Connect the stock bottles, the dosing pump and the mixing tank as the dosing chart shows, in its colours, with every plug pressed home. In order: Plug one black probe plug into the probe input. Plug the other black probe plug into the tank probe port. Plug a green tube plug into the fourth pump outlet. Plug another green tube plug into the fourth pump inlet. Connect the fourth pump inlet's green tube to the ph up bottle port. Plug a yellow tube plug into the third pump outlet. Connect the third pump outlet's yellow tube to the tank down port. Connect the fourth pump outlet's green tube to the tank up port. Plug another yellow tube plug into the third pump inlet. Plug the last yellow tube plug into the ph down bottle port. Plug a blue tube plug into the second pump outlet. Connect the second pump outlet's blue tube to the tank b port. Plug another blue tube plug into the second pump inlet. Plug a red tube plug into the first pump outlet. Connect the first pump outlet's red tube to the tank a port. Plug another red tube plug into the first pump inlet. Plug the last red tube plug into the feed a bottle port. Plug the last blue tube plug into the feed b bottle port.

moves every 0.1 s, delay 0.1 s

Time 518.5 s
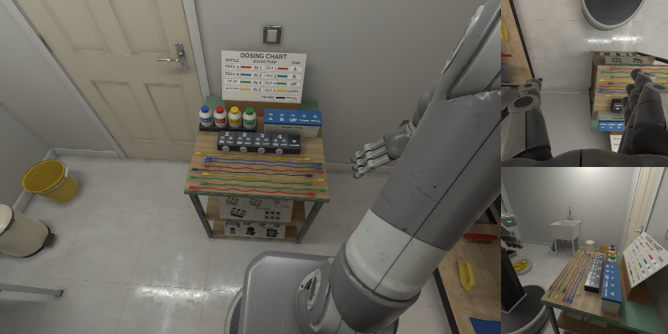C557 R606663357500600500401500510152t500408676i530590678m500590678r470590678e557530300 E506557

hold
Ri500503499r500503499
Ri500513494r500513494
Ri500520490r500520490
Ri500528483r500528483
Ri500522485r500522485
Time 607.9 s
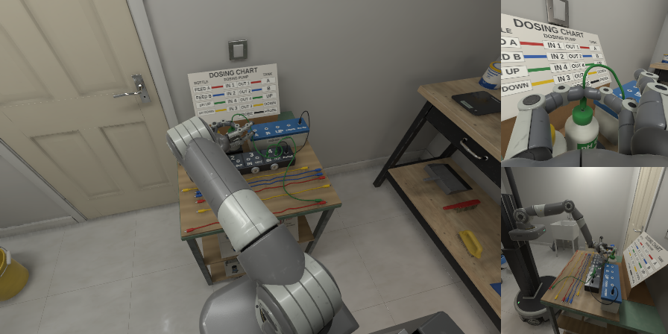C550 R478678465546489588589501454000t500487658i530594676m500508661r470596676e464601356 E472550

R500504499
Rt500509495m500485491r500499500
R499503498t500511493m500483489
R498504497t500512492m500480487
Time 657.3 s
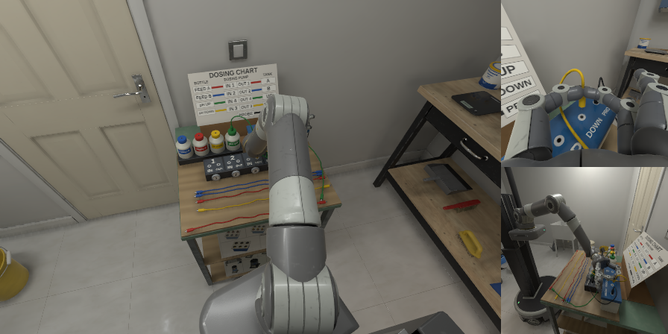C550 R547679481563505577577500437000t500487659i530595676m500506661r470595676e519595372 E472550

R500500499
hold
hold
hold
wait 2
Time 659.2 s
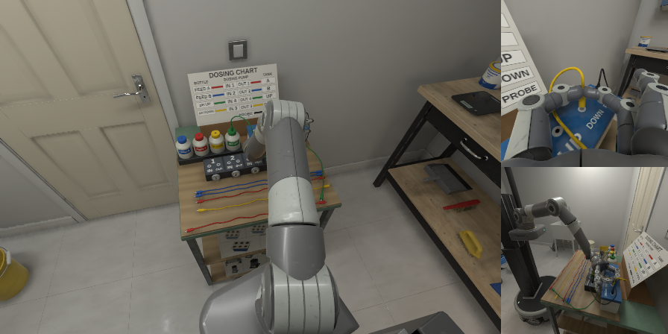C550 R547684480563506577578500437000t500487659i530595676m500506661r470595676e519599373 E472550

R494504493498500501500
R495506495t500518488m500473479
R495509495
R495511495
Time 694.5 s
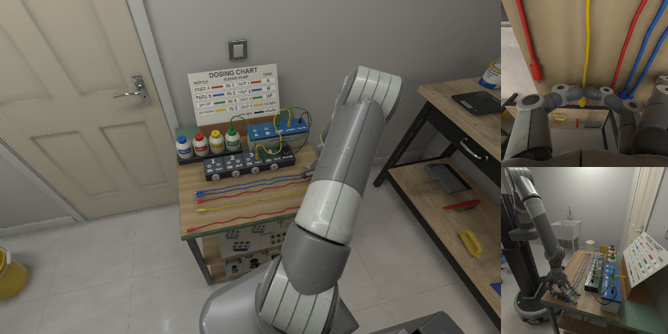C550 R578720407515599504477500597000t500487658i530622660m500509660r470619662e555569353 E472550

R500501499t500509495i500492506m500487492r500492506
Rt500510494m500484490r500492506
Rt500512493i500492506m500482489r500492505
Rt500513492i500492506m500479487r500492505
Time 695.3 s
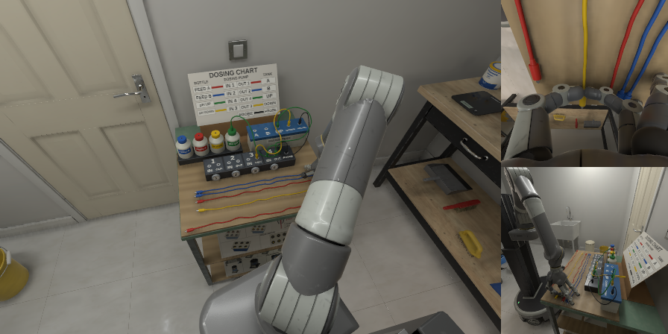C550 R578720407515599505477498597000t500487658i530617663m500509660r470604672e555568352 E472550

R501501498m500475483
R501499498
R500494498i500492506
R500490499
R501487500t500517489i500492505m500475482
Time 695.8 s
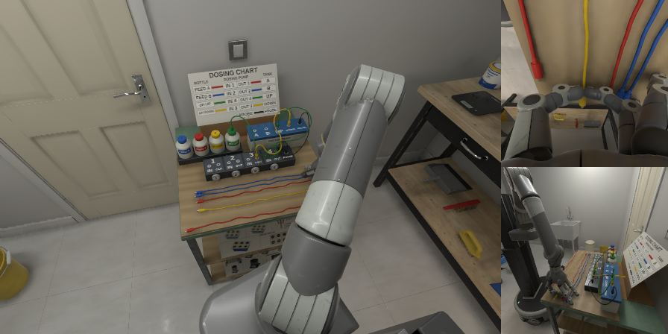C550 R578718407515599504478499597000t500487658i530611668m500508661r470601674e555566351 E472550

R503487501
R503492501
Ri500496502
R500499500i500495502
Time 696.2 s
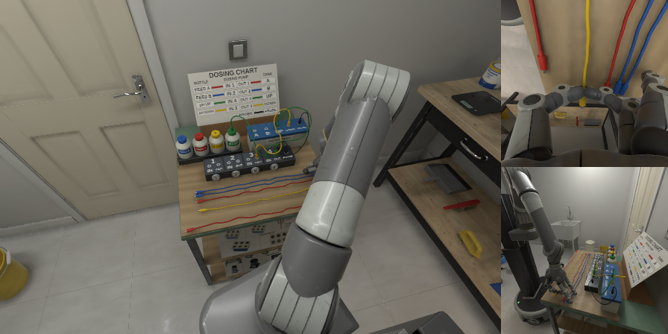C550 R579714407515599504477500597000t500488659i530605672m500509661r470601674e555564350 E472550

R500499500
Ri500495502
Ri500494503
hold
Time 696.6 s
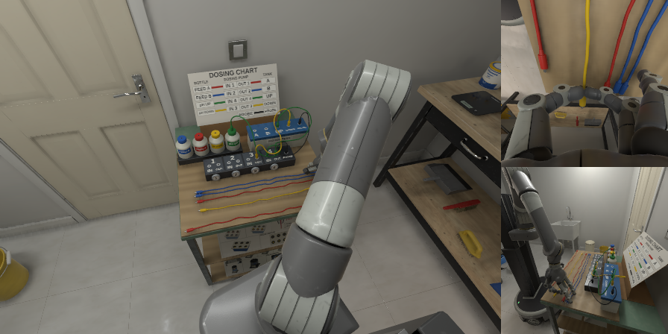C550 R579714407515599504477500597000t500488659i530598675m500509661r470601674e555564349 E472550

R499497501500501500500
R497492502500504500500
R491480504500510500500
R484468506500516500500
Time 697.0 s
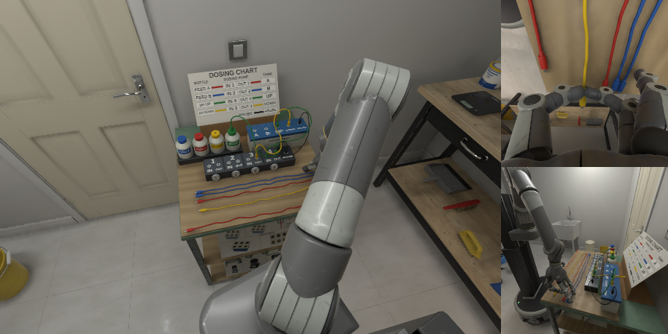C550 R578711407515599503482500598000t500488659i530594677m500509661r470601674e554563349 E472550

R477459509500523500500
R473456511499529500500
R471459512499532501500e477485495
R471465512500533503500e483490496
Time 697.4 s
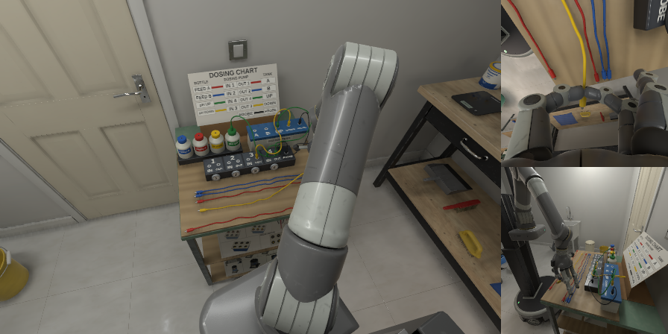C550 R568693412515599497520499598000t500488659i530594677m500509661r470600674e544555346 E472550

R472478512503533506500e491495497
R472490512506533510500
R472497511510532514500
R473499510515532516500
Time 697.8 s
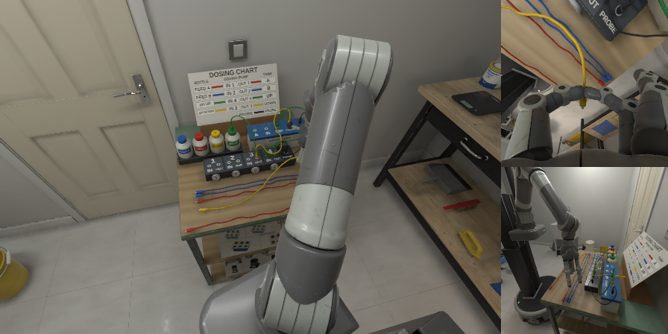C550 R555685417503600499565499576000t500488658i530594677m500509661r470600674e539551344 E472550

R472500509519532515500
R472500508521531513500
R474501507520528509500
R477501506519526506500
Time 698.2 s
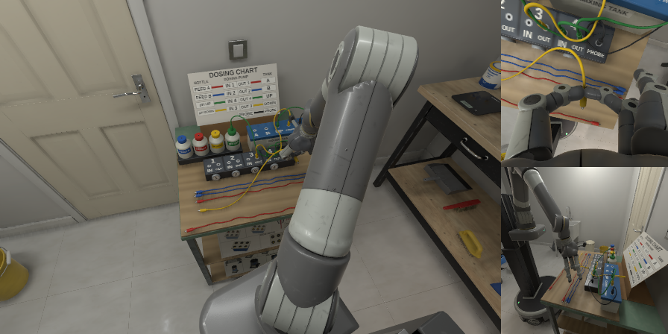C550 R542685422489595529593500536000t500488658i530594677m500509661r470600674e542546337 E472550

R477501507519525504500
R478501506519524502500
R478502505518523500500e483502509
R477502506518522499500e470506517
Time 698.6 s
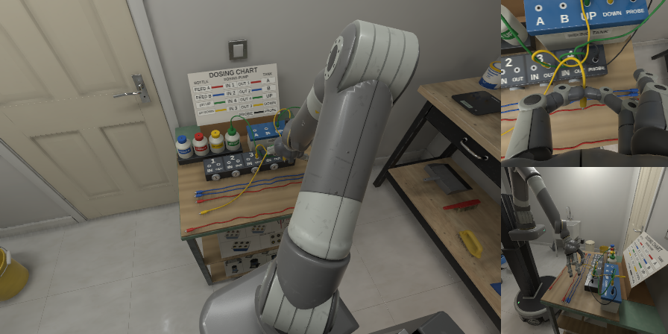C550 R533685426501583556600500499000t500488658i530594677m500509661r470600674e540543335 E472550

R475501508518522497500e462511522
R476501507518523495500
R476502507518522493500
R474503508518520491500
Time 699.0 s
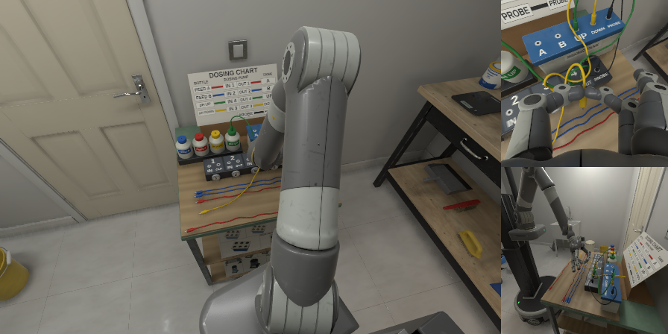C550 R522685430529563572593501462000t500488658i530594677m500509661r470600674e520550347 E472550

R472503509519517489500
R470503509521512487500
R469503510521507486500
R469503511521503486500
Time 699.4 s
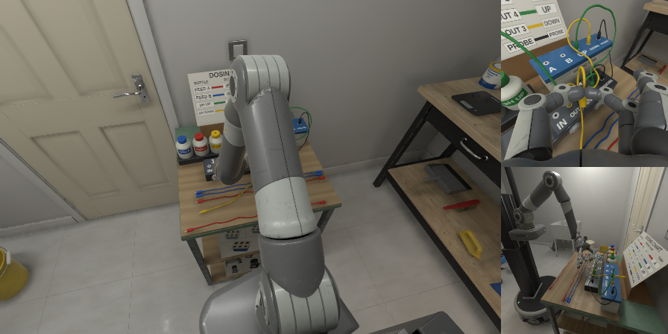C550 R511686434550538578584500446000t500488658i530594677m500509661r470600674e502563355 E472550

R471503510521501486500
R474504509518500487500
R479507507514499490500e467546503
R487512504509499493500e480537503
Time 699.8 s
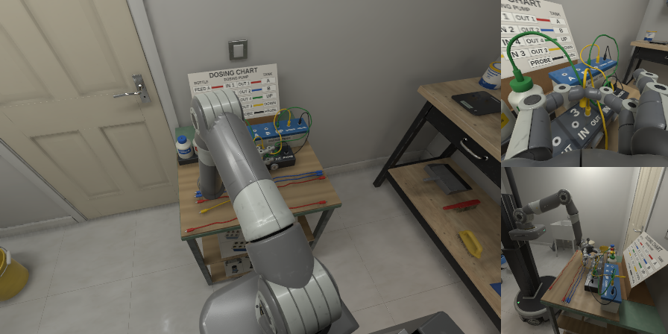C550 R499687439555504583583500445000t500488658i530594677m500509661r470600674e477589360 E472550

R494516502505500496500e487531503
R497516501e492522502
R499514500e498516503
R500508500e498509501
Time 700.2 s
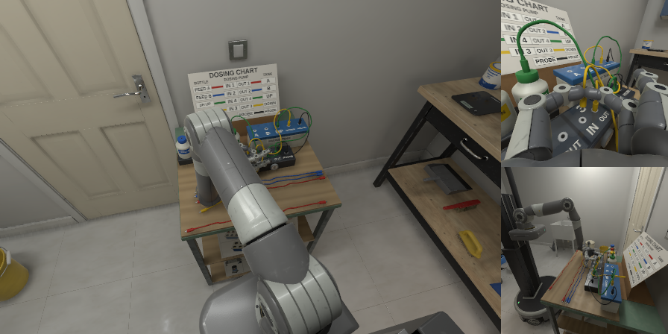C550 R497693439555499583583500445000t500488658i530594677m500509661r470600674e474597361 E472550

R501503500500499500500e500504501
R500501500e499502500
Re500500500
hold
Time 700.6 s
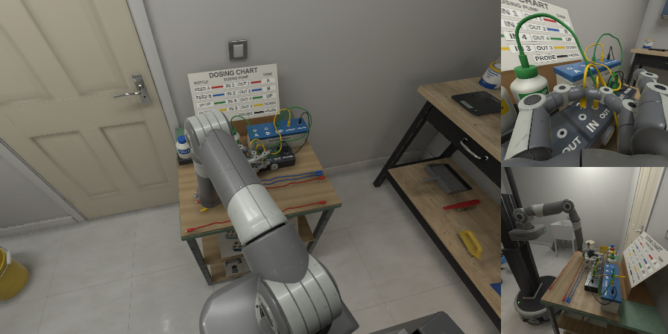C550 R497694439555498584584500445000t500488658i530594677m500509661r470600674e473600361 E472550

hold
hold
hold
hold
R500501500
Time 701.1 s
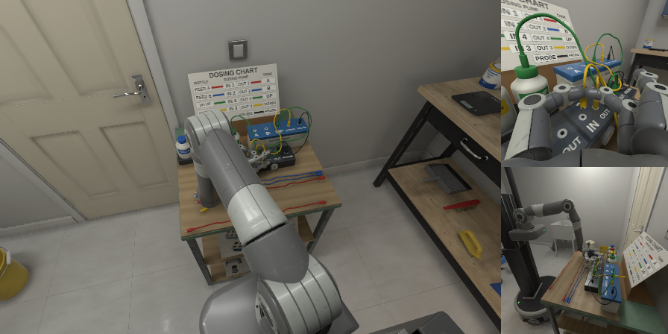C550 R497694439555499584584500445000t500488658i530594677m500509661r470600674e473600361 E472550

R500502499
R501504499
R501506500501501500500
R500507500
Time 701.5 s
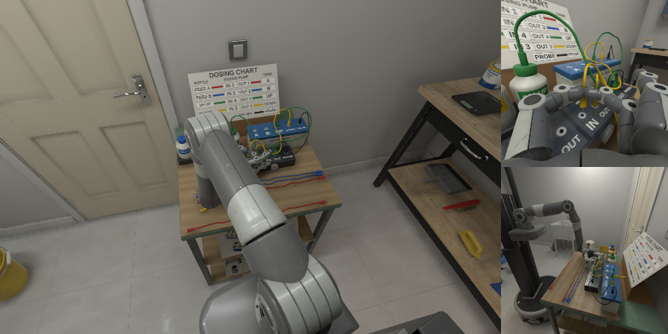C550 R497696439555498583583500445000t500488658i530594677m500509661r470600674e473602361 E472550

R500507500
R500506499
R500506500
R500505500
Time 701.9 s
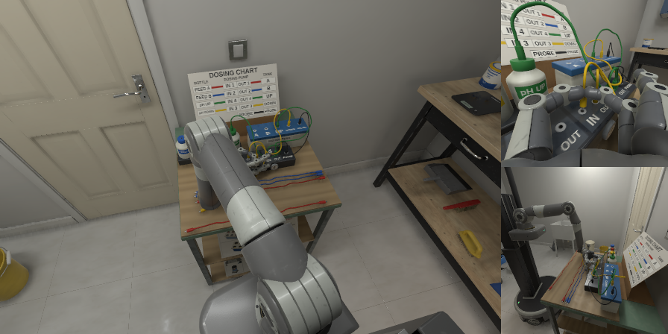C550 R497699439555498583583500445000t500488658i530594677m500509661r470600674e472604361 E472550

R500504500
R500503499
R499503498499500500500
R497503496
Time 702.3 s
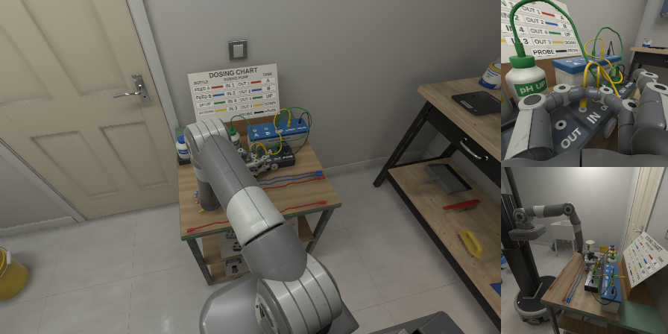C550 R497700439555498583583500445000t500488658i530594677m500509661r470600674e472606362 E472550

R497504494498500501500
R497505495
R497506496
R497508495
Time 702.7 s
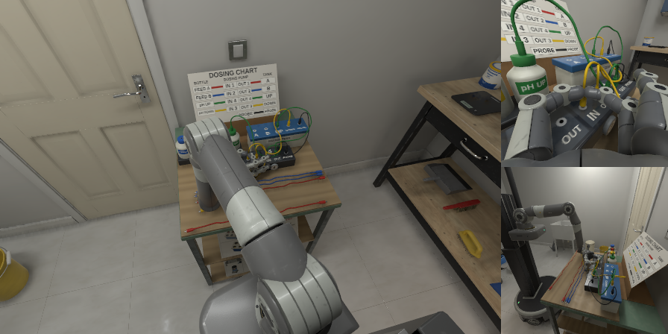C550 R496700438556499583583500444000t500488659i530594677m500509661r470600674e471605361 E472550

R497510495
R497508495t500517488m500474481
R497507495e501503501
hold
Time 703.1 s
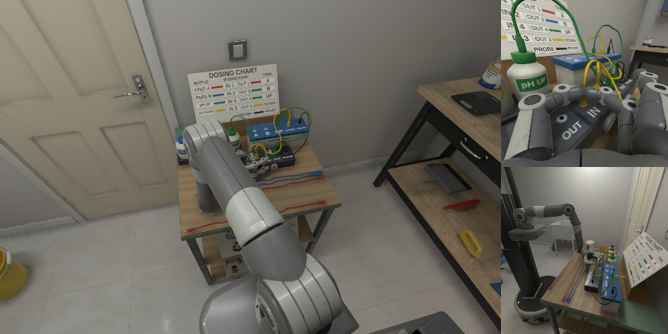C550 R496701438555498583583500445000t500488659i530594677m500509662r470600674e471607361 E472550

hold
R498505497
R498503497
R498502497
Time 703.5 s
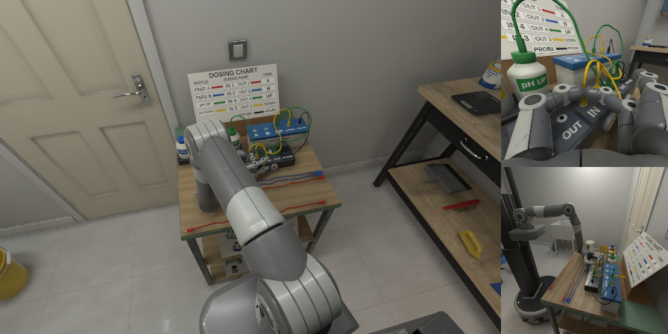C550 R496701438555499583583500445000t500488659i530594677m500509662r470600674e472606362 E472550

R499502498
hold
hold
hold
hold
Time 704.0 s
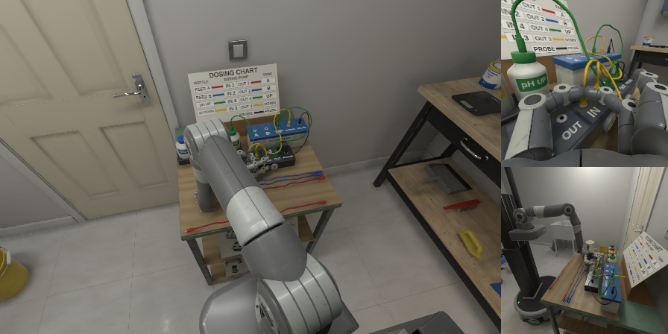C550 R496701438555499583583500445000t500488659i530594677m500509662r470600674e472606362 E472550

hold
hold
hold
hold
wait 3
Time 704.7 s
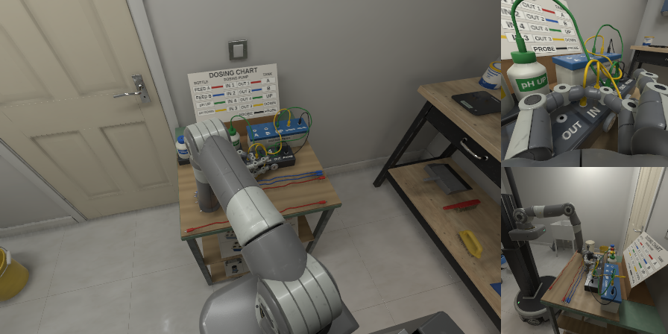C550 R496701438555499583583500445000t500488659i530594677m500509662r470600674e472606362 E472550

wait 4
Rm500473480
Rt500515489i500504498m500477483r500502498
Rt500505494i500516491m500490491r500512492
Rt500495498i500522487m500505497r500520487
R498501497t500492499i500517489m500509499r500522484
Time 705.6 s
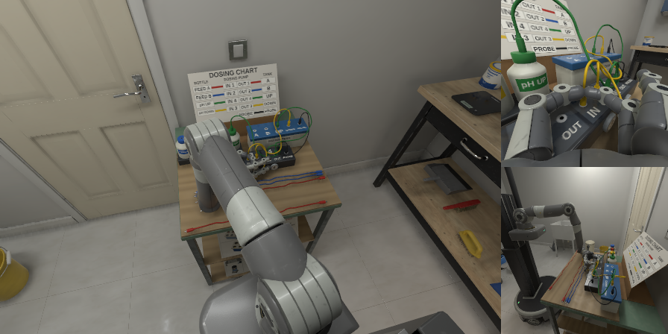C550 R496701438555499583583500445000t500487658i530607670m500509660r470611668e472606362 E472550

R498501496t500491499i500516489m500511499r500514489
R497499495t500492500i500511491m500507501r500505495
R494497491t500497500r500505496
R491496486
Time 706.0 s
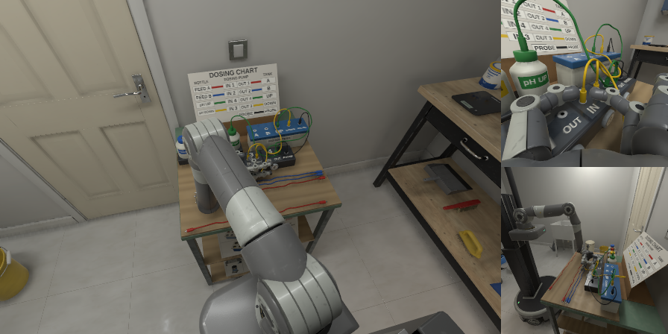C550 R494701435555500583583500445016t500479658i530623658m500519660r470621660e470605360 E472550

R489495483499500501500t500501500m500499500r500503497
R488495482496500502500r500504497e497484495
R488495482490500506500e510470499
R489496483484501511500r500503497e524457502
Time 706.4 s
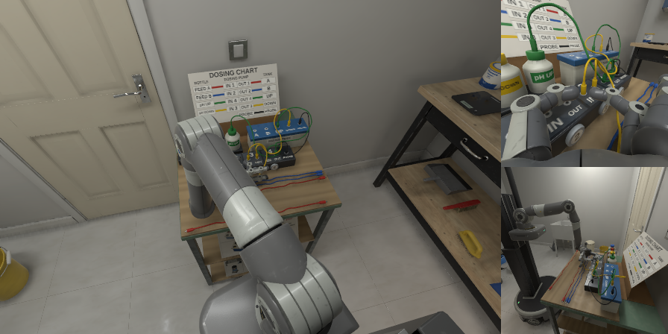C550 R490700428555506583584499445015t500479658i530624657m500518660r470623659e468601358 E472550

R487496482477501516500r500501499e540444502
R485496479471500519500e555438500
R484495478468500521500e564440496
R484495479466500521500e567449493
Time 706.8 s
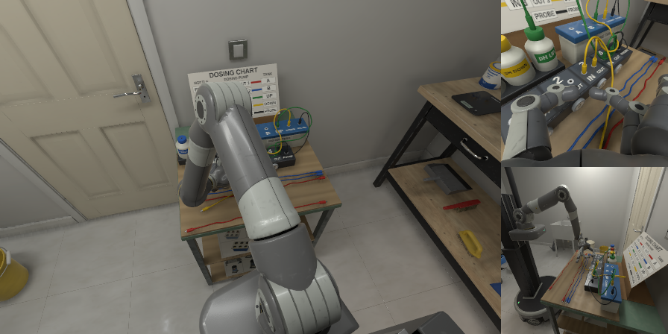C550 R484699419549548573583500444015t500479658i530624657m500518660r470625657e484578359 E472550

R484496480466501522500e565462493
R484497480468503522500e562476495
R484497481469506523500e560492500
R485498482469510524500e560506506
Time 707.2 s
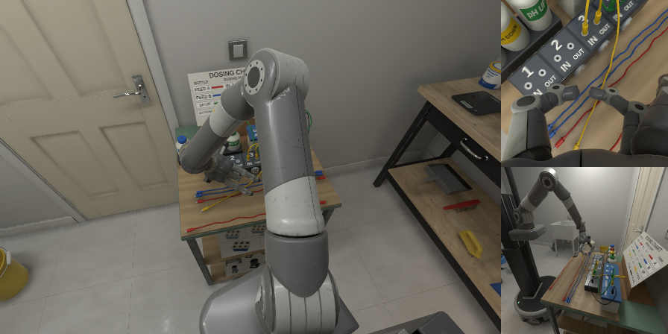C550 R475698407526591533580499440015t500479658i530624657m500518660r470625657e516561356 E472550

R485499482472514525500e559517509
R484499481475516525500
R484499479481517521500
R483500478488517515500
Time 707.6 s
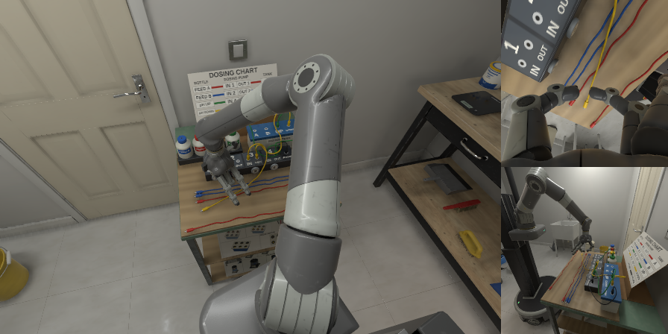C550 R468698399499600499567500426015t500479658i530624657m500518660r470625657e533567358 E472550

R482501475493517508500
R482501475497517504500
R483500475499517502500
R484500476499517500500
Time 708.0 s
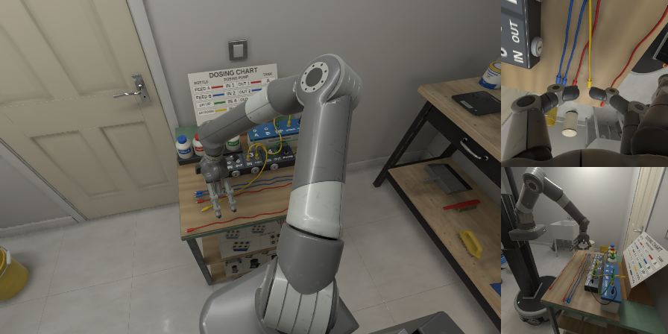C550 R460698388486599493545500411015t500479658i530624657m500518660r470625657e537566357 E472550

R485501479500515500500
R487504482500512500500
R491511487500508500500
R495519493500504500500
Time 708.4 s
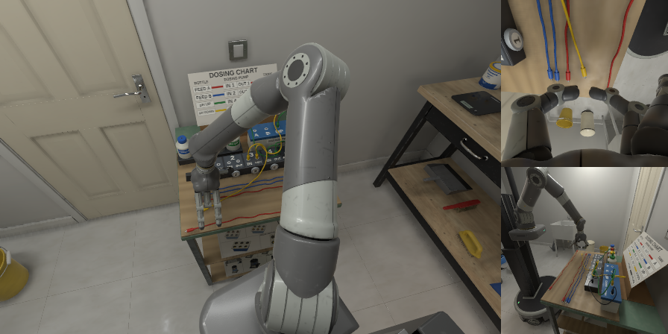C550 R454699379485599496525500403015t500479658i530624657m500518660r470625657e527560354 E472550

R498523497
R499522499
R500514500
R500506500
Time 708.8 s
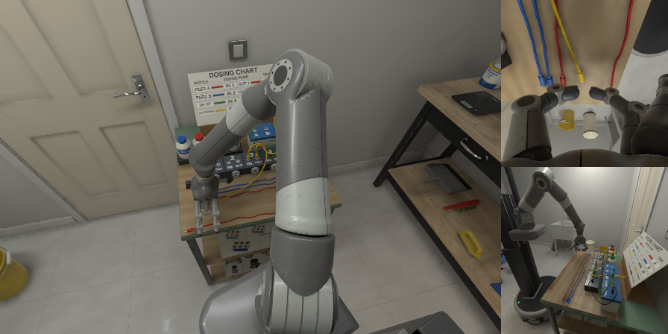C550 R453709378485599496523500403015t500479658i530624657m500518660r470625657e522564357 E472550

R501502500500501500500
hold
hold
hold
hold
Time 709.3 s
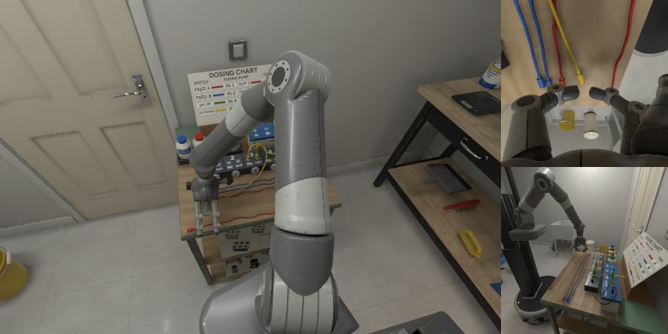C550 R453710378485599496522500402015t500479658i530624657m500518660r470625657e521565358 E472550

R501501502500499500500
R503503504500498500500
R505508506500497501500
R506513506500497501500
R505517506500497500500
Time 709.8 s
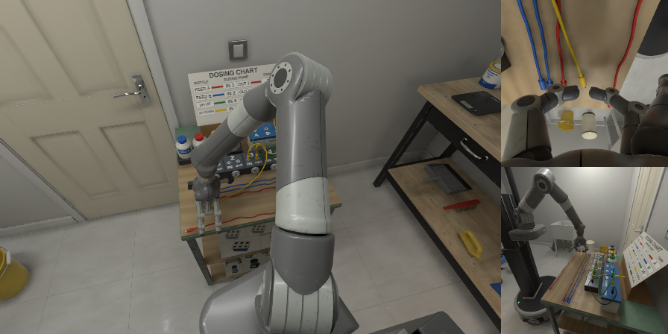C550 R454712380485599496525500403015t500479658i530624657m500518660r470625657e523568360 E472550

R504517506501498500500
R502514503
R501510500t500504500m500496500
R500506500500500500500t500505500m500495500
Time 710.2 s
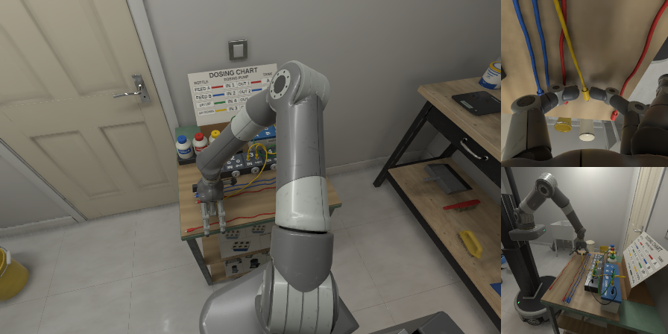C550 R456719382485599496528500404015t500479658i530624657m500518660r470625657e523572363 E472550

hold
R500500500t500504500m500495500
Rt500504500m500495500
Rm500495500
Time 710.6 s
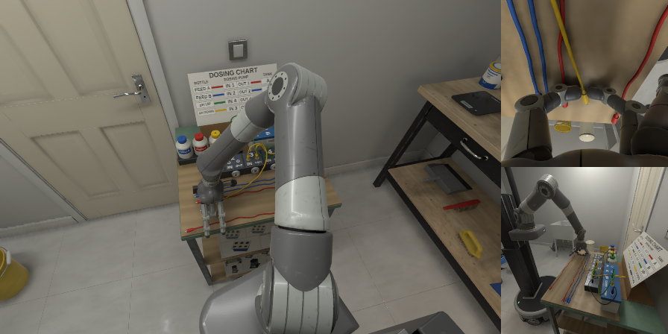C550 R456720382485599496528500404005t500484658i530624657m500513660r470625657e522573363 E472550

Rt500502499m500496498r500499501
Rt500506496i500495504m500490494r500494505
R500501500t500507496i500493506m500488493r500493506
Ri500492506r500492506
